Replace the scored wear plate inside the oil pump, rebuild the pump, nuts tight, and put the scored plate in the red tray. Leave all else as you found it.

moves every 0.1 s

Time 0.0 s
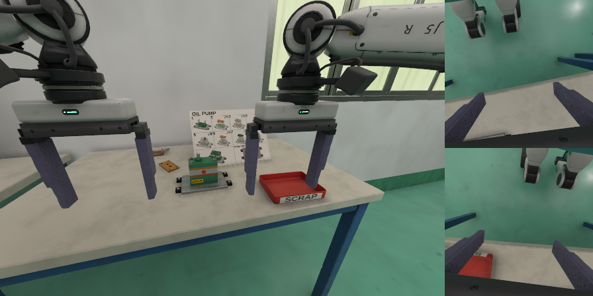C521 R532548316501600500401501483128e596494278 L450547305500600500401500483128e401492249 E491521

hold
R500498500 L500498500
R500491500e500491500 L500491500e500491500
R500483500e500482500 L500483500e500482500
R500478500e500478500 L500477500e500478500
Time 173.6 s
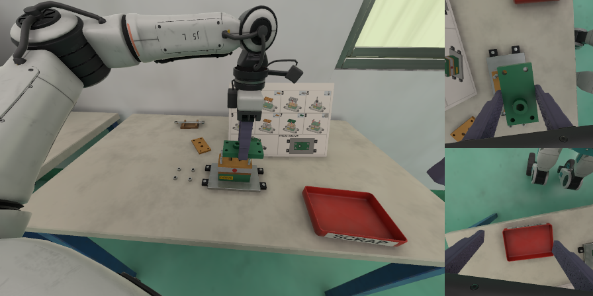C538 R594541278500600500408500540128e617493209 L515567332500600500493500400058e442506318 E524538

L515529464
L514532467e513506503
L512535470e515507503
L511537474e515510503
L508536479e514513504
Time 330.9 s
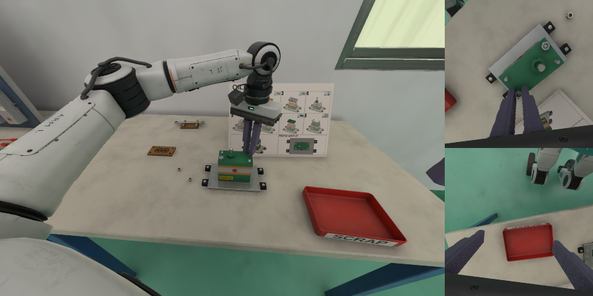C538 R594541278500600500408500540128e617494209 L523579344500600500423500564012e452523323 E524538

L500500500500511500500
hold
hold
hold
L500500500500496500500
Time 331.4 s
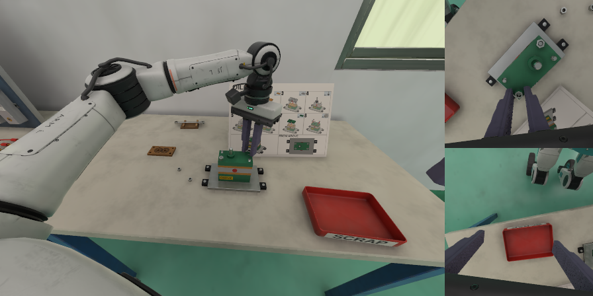C538 R594541278500600500408500540128e617494209 L523579344500600500425500566021e452523323 E524538

L500500500500476500500
L500500500500454500500e500494499
L500500500500445500500
L500500499500444500500
L500500500500443500500
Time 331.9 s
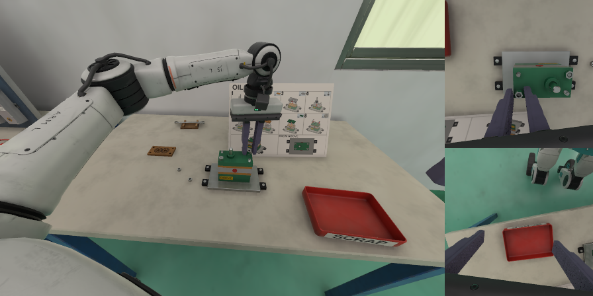C538 R594541278500600500408500540128e617494209 L523579344500600500402500482021e451521323 E524538

L500500500500443500500
L500500500500443500500
L500500500500444500500e499493498
L500500500500444500500
L500500500500443500500
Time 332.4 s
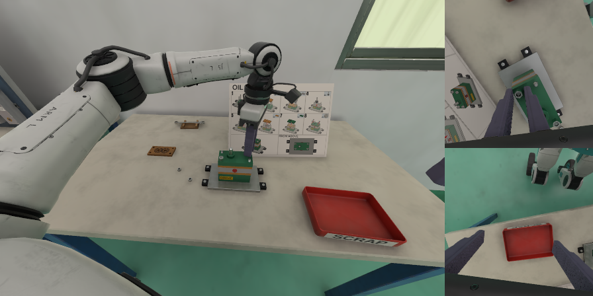C538 R594541278500600500408500540128e617494209 L523579344499600500470500405021e452518322 E524538

L500500500500443499500
L500500500500443499500
L499500500500444500500e499491497
L500500500500444500500
L501499500500443500500
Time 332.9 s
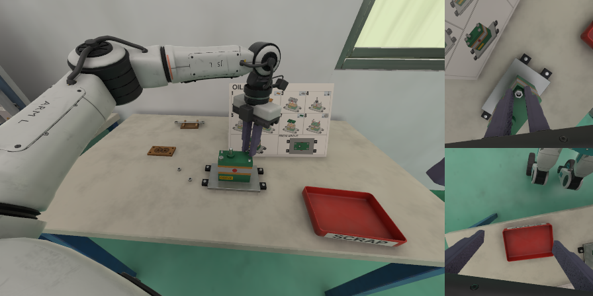C538 R594541278500600500408500540128e617494209 L523579344500600500571500430021e451515321 E524538

L500500500500443500500
L500500500500444500500
L500500500500444500500
L500500500500443500500
L500500500500443500500
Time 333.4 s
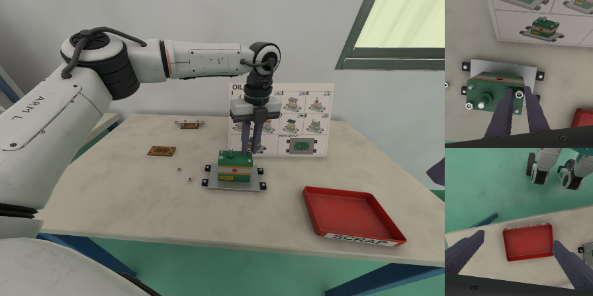C538 R594541278500600500408500540128e617494209 L523579344500600500595500531021e452512320 E524538

L500500500500444500500e502490496
L500500500500444500500
L500500500500443500500
L500500500500447500479
L500500500500468500500
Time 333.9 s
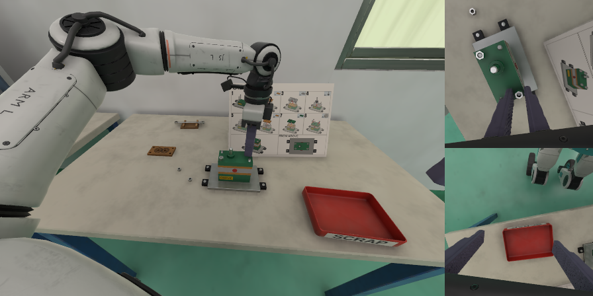C538 R594541278500600500408500540128e617494209 L523579344500600500524500597021e453507318 E524538

L500500499500489500500
hold
hold
L500500499499501500500
L500500499499505500500
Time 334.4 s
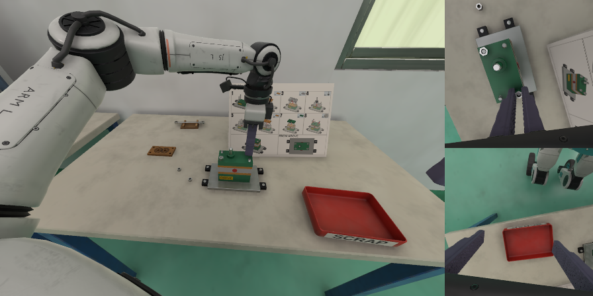C538 R594541278500600500408500540128e617494209 L523579345500600500520500598012e453507318 E524538

L500500499500524500500
L500500499500546500500
L500500499500555500500
L500500499500557500500
L499500499500557500500
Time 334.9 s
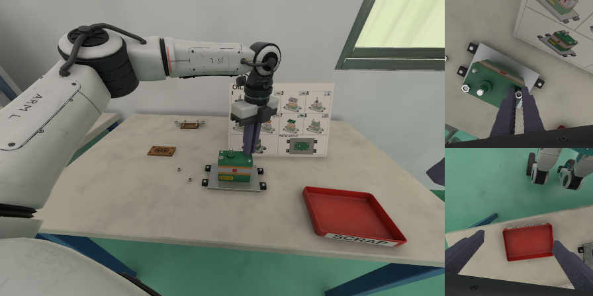C538 R594541278500600500408500540128e617494209 L523579344500600500590500544012e452510319 E524538

L499500499500557500500e499505502
L500500499500557500500
L500500499500557500500
L500500499500558500500
L499500499500558500500
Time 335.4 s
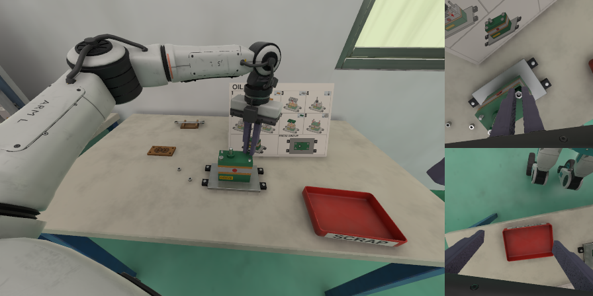C538 R594541278500600500408500540128e617493209 L523579344500600500581500441012e452514321 E524538

L499500499500557500500
L499500499500557500500
L500500499500557500500e500503501
L500500499500557501500
L500500499500557500500
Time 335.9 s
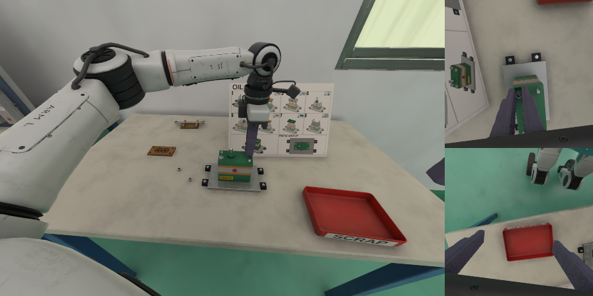C538 R594541278500600500408500540128e617493209 L523579344500600500485500401012e451517322 E524538

L499500499500557500500
L499500499500557500500
L500500499500557500500
L500500499500557500500
L500500499500558500500
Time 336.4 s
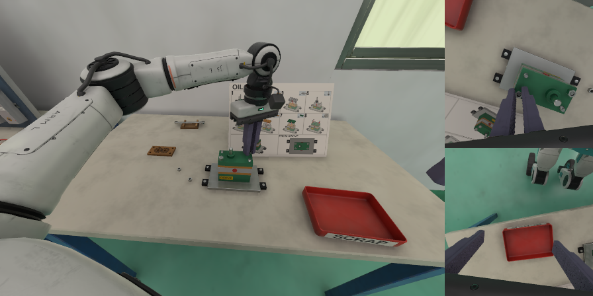C538 R594541278500600500408500540128e617494209 L523579344500600500405500468012e451521323 E524538

L500500499500558500500e500501500
L499500499500557500500
L499500499500557500500
L500500499500553500510
L500500499500533500509
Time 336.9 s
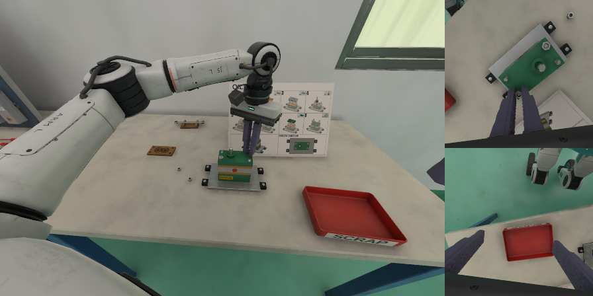C538 R594541278500600500408500540128e617493209 L523579344500600500419500559012e451522323 E524538

hold
L499500499500502500500
hold
hold
hold
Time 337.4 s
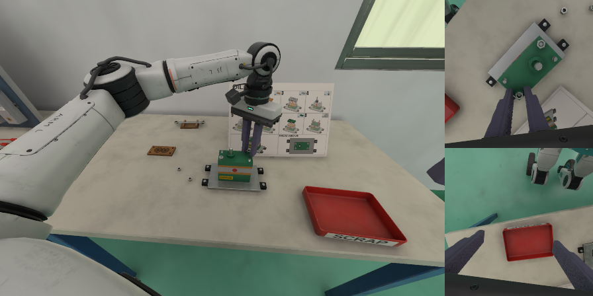C538 R594541278500600500408500540128e617493209 L523579344500600500426500567021e451522323 E524538

L500500501
hold
hold
hold
L500500500500476500500
L500500500500451500500
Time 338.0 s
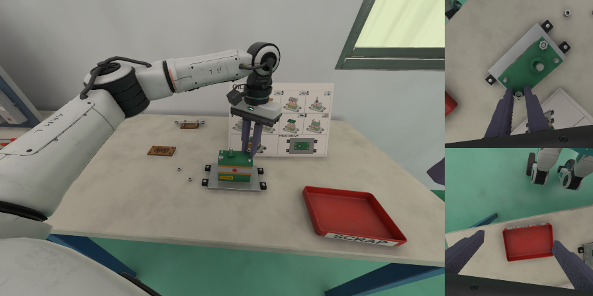C538 R594541278500600500408500540128e617493209 L523579344500600500416500555021e451522323 E524538

L500500500500444500500
L500500500500444500500
L500499500500443500500e499492498
L500499500500443500500
L500500500500444500500
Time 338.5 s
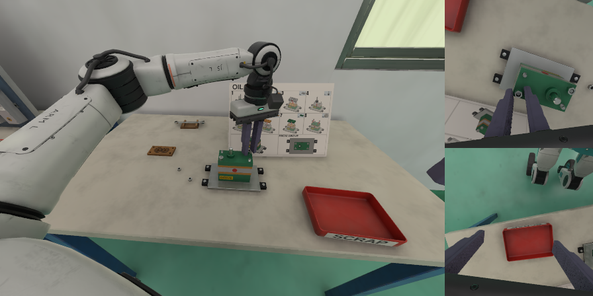C538 R594541278500600500408500540128e617493209 L523579345500600500408500461021e451519322 E524538

L500501500500444500500
L500500500500443499500
L500499500500443499500
L500500500500443500500
L500500500500444500500e501492498
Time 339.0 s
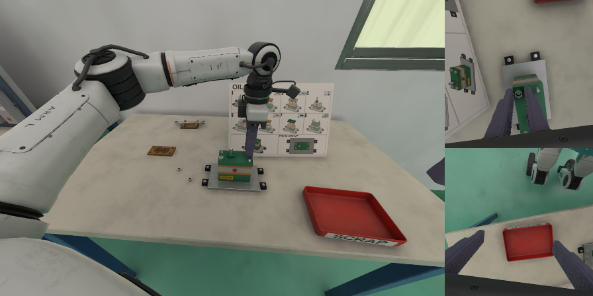C538 R594541278500600500408500540128e617493209 L523579344500600500503500400021e451518322 E524538

L500500500500444500500
L500500500500443500500
L500500500500443500500
L501500500500444500500
L500500499500444500500
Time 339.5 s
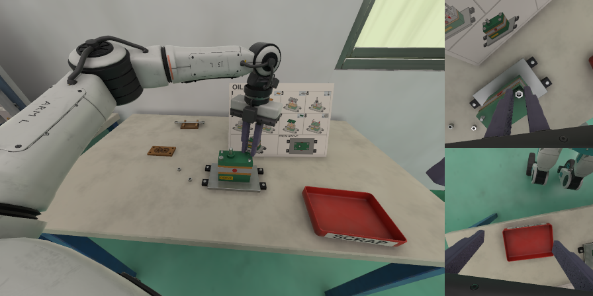C538 R594541278500600500408500540128e617494209 L523579344500600500585500447021e452514321 E524538

L500500500500443500500e499490496
L500500500500443500500
L500499500500444500500
L500500500500444500500
L500500500500443500500
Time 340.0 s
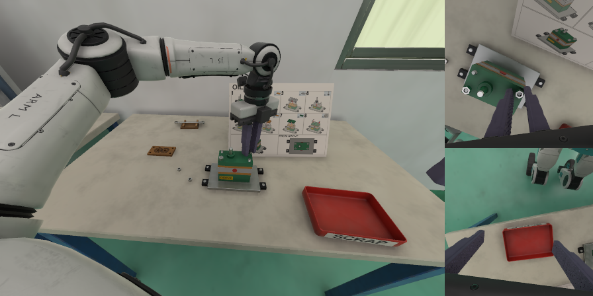C538 R594541278500600500408500540128e617494209 L523579344500600500580500559021e452510319 E524538

L500500500500443500500
L500500500500448500479
L500500500500468500500
L500500500500489500500
hold
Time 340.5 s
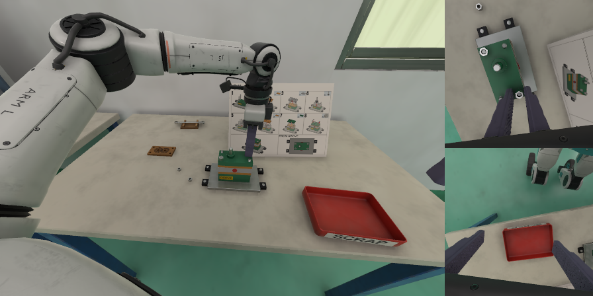C538 R594541278500600500408500540128e617494209 L523579344500600500520500598017e452507318 E524538

hold
hold
L500500499500504500500
L500500499500524500500
L500500499500546500500
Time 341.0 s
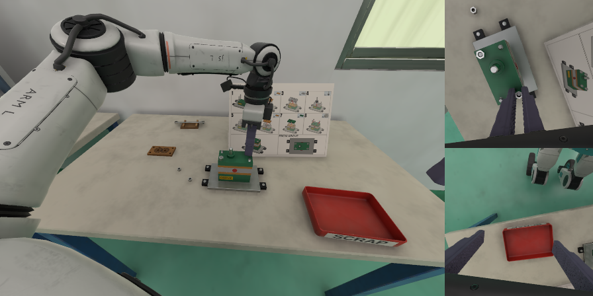C538 R594541278500600500408500540128e617493209 L523579344500600500536500593012e452508318 E524538

L500500499500555500500
L500500499500557500500e500505502
L500500499500558500500
L500500499500557500500
L500500499500557500500
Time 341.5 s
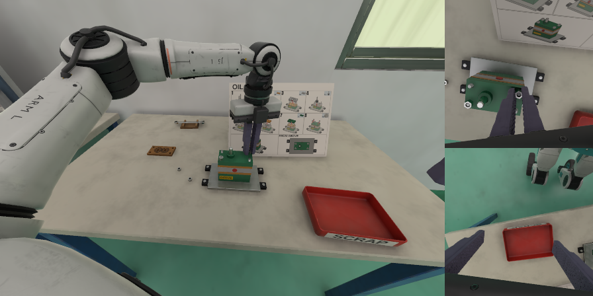C538 R594541278500600500408500540128e617493209 L523579345500600500599500514012e452512320 E524538

L500500499500558500500
L499500499500557500500
L499500499500557500500
L499500499500557500500
L499500499500557500500e499502501
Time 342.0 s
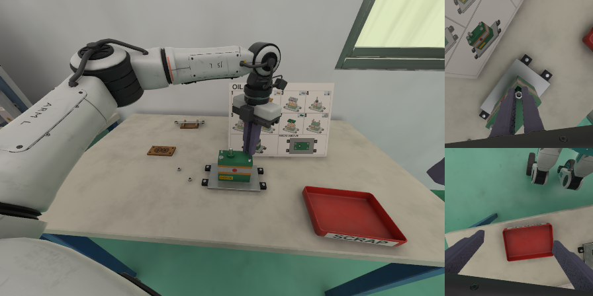C538 R594541278500600500408500540128e617493209 L523579345500600500566500425012e451516321 E524538

L499500499500557500500
L499500499500557500500
L499500499500558500500
L499500499500558501500
L499500500500557501500
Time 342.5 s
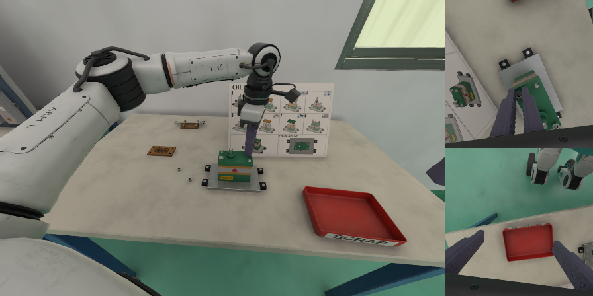C538 R594541278500600500408500540128e617494209 L523580344500600500464500407012e451519322 E524538

L499500500500557500500
L499500500500557500500
L499500500500556500500
L499500500500556500500
L500500500500557500500e500501500
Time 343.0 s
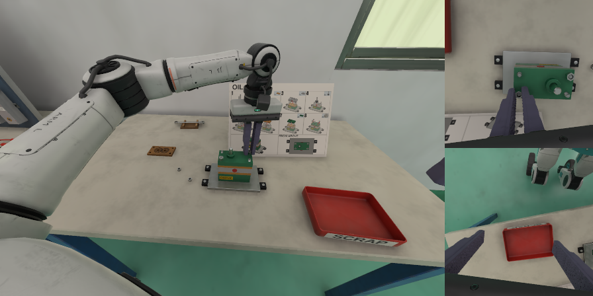C538 R594541278500600500408500540128e617494209 L523580344500600500401500489012e451522323 E524538

L500500500500557500500
L500500500501552500510
L500500500501532500509
L500500500500511500500
hold
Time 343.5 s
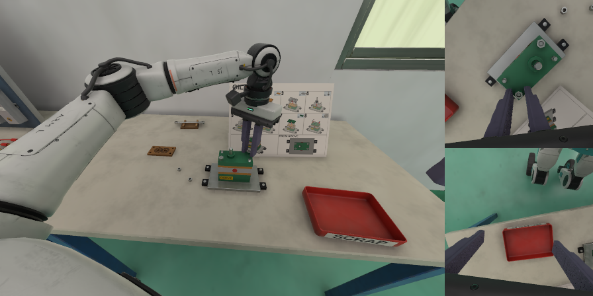C538 R594541278500600500408500540128e617494209 L523580344500600500425500567022e452523323 E524538

L500500500500496500500
L500500500500476500500
L500499500500454500500
L500500500500445500500
L500500500500443500500
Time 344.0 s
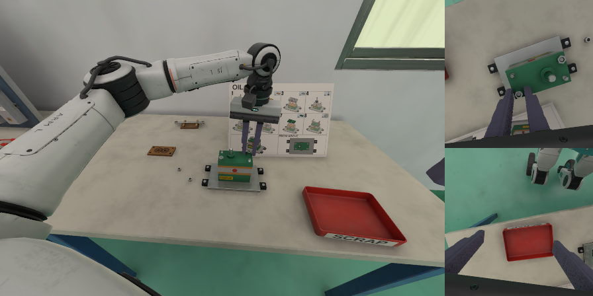C538 R594541278500600500408500540128e617494209 L523580344500600500403500525021e451522323 E524538

L500500500500443500500e499493498
L500500500500444500500
L500500500500444500500
L500500500500443500500
L500500500500443500500
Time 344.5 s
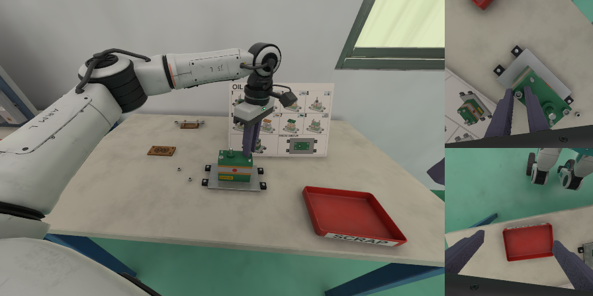C538 R594541278500600500408500540128e617493209 L523580344499600500441500419021e452519322 E524538

L500500500500443499500
L500500500500443499500
L500500500500444500500e500492498
L500500500500444500500
L500499500500443500500
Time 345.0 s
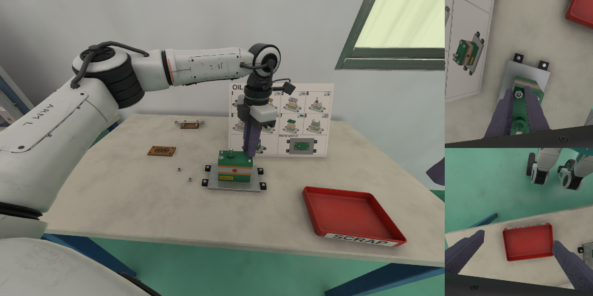C538 R594541278500600500408500540128e617494209 L523580344500600500545500410021e451516322 E524538

L500500500500443500500
L500500500500444500500
L500500499500444500500
L500500500500443500500e501491497
L500500500500443500500
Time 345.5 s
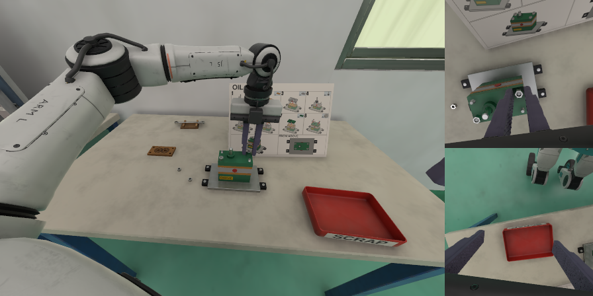C538 R594541278500600500408500540128e617494209 L523580344500600500600500499021e452513321 E524538

L500500500500444500500
L500500499500444500500
L500500500500443500500
L501499500500443500500
L500500500500448500479e503490495
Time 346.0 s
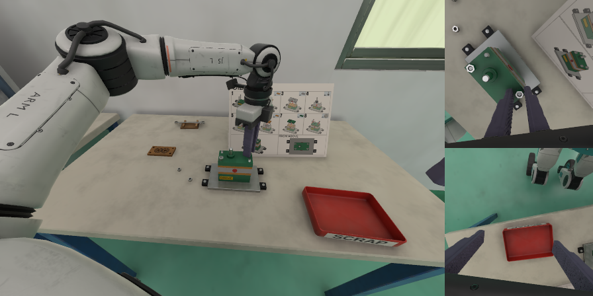C538 R594541278500600500408500540128e617494209 L523580344500600500547500588021e452509319 E524538

L500500500500468500500
L500500500500489500500
hold
hold
hold
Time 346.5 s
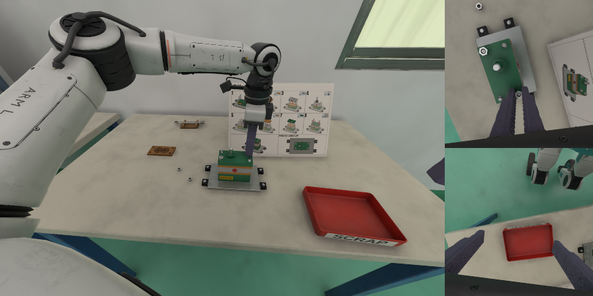C538 R594541278500600500408500540128e617493209 L523580344500600500520500598012e453507318 E524538

hold
hold
L499500499500524500500
L499500499500547500500
L499500499500555500500
L499500499500556500500
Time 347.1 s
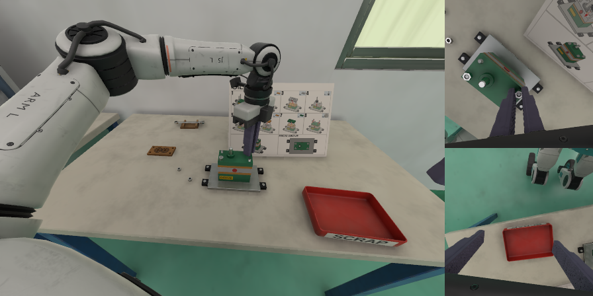C538 R594541278500600500408500540128e617493209 L523580344500600500577500564012e452510319 E524538

L499500499500556500500
L499500499500555500500
L500500499500555500500
L500500499500556500500
L499500500500556500500e500504502
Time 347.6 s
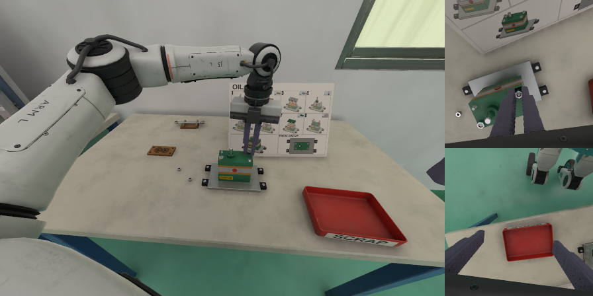C538 R594541278500600500408500540128e617493209 L523580344500600500594500465012e451514321 E524538

L499500500500556500500
L499500500500555500500
L500500499500555500500
L500500499500555500500
L500500499500555500500
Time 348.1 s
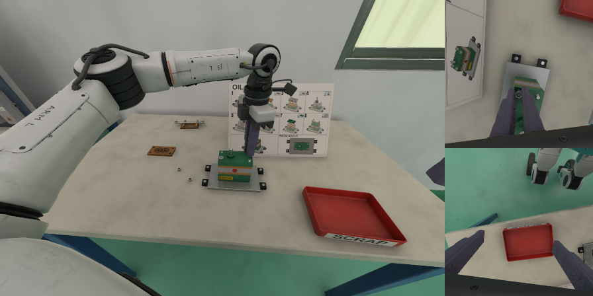C538 R594541278500600500408500540128e617494209 L523580344500600500515500401012e451517322 E524538

L500500499500555500500
L500500499500555500500
L500500499500555500500e499501500
L500500499500555500500
L500500499500555500500
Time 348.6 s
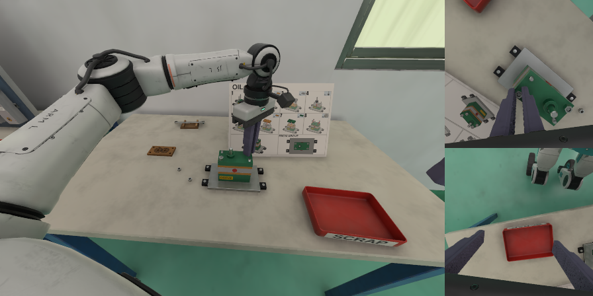C538 R594541278500600500408500540128e617494209 L523580345500600500421500439012e451519322 E524538

L500500499500555500500
L500500499500555500500
L500500499500553500500
L500500499500546500500
L500500499500539500500
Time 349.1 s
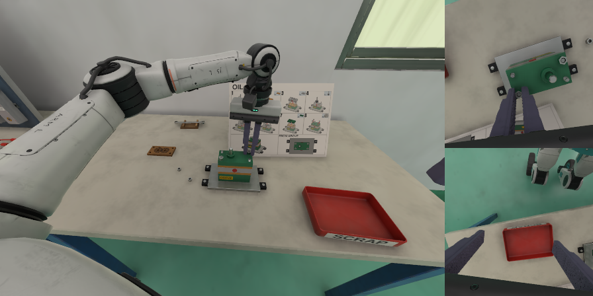C538 R594541278500600500408500540128e617494209 L523580345501600500405501530012e451522323 E524538

L499500499500533500500
L499500499500529500500
L499500499500528500500
L499500499500528500500
L499500499500529501500
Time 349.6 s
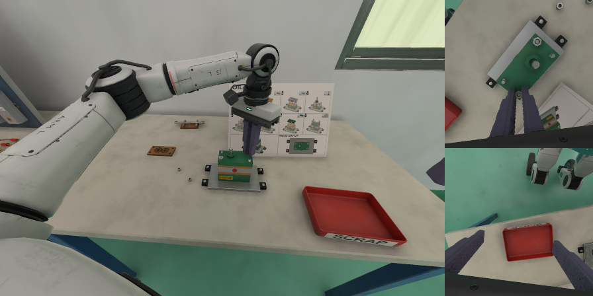C538 R594541278500600500408500540128e617493209 L523580344501600500434501575012e451524323 E524538

L499500499500527501500
L499500499500517500500
L500500499500507500500
hold
hold
L500500500500502501510
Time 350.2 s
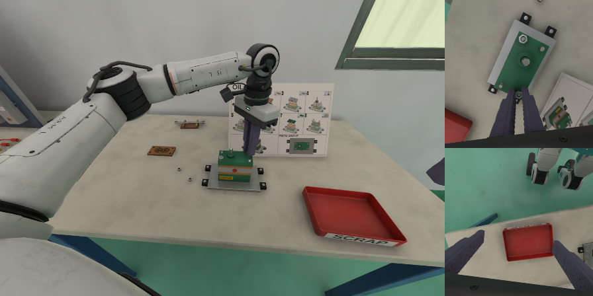C538 R594541278500600500408500540128e617494209 L523580344501600500450501587012e451524324 E524538

L500500500500502501509e500496499
Le499496499
hold
hold
hold
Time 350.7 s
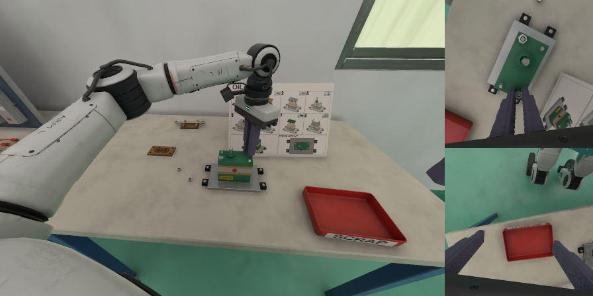C538 R594541278500600500408500540128e617494209 L523580345500600500450500587012e452524323 E524538

hold
hold
L499498500
L499488500
L499478500500497500500
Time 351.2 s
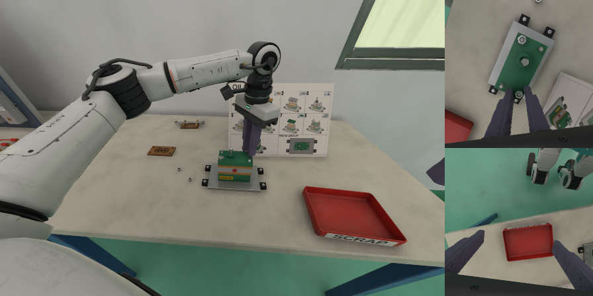C538 R594541278500600500408500540128e617493209 L523578344500600500451500587021e452523323 E524538

L492474499500483500500
L483476498500467500504
L472483497500458500500
L464491496500453500500e463492498
L461498495500451500500e460495497
